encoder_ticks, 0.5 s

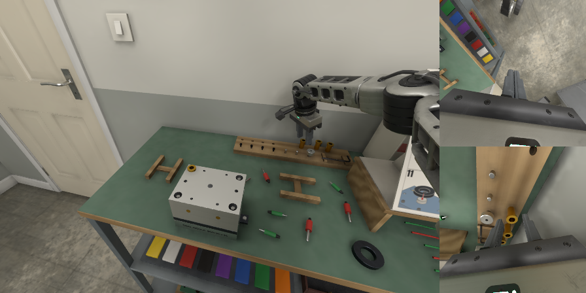R joints 98 47 -120 47 -86 76 -86, 539 -532 66, -2 -29 -96, 100 -8 0, 40. L joints 132 66 -112 124 113 -95 67, 334 260 224, 0 0 -100, -19 98 0, 0. Torso joints 396. Base. Head -21 36. Camera 122 -31 444, 75 -28 -59, -35 -94 0
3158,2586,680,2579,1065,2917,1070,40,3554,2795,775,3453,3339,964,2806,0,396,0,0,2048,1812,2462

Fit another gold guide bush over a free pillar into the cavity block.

3169,2591,679,2590,1061,2925,1071,0,3554,2796,775,3454,3339,963,2806,5,396,0,0,2048,1812,2462
